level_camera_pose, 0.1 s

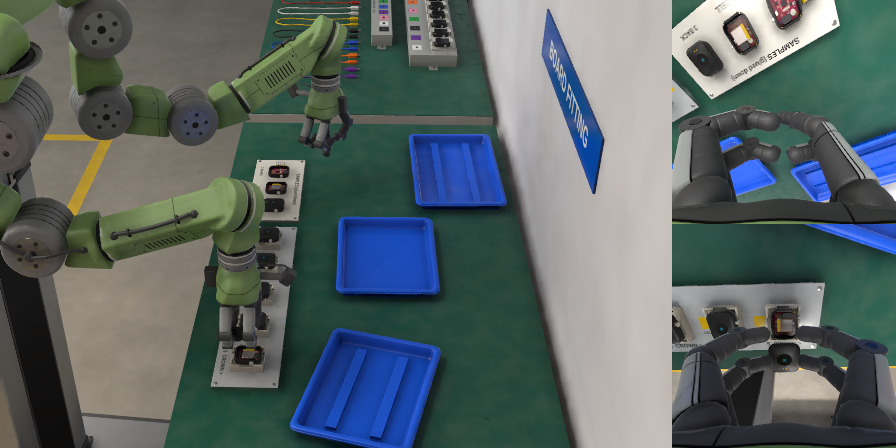R -155 1012 1194, 0 100 0, -3 0 -100, 25, tips 18 -21 130, 18 21 130, -18 23 131, -18 -23 131. L -23 984 1762, 0 100 0, 51 0 86, 0, tips 0 0 147, 18 -11 108, -18 -11 108, -18 12 108. Base. Camera 1883, 0 55 83, 100 0 0
R461753549500600500497500400025t500500500i500500500m500500500r500500500 L494746690500600500551500586000t500500500i500500500m500500500r500500500 B500500500

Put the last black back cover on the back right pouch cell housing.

Rm500489494r500511495
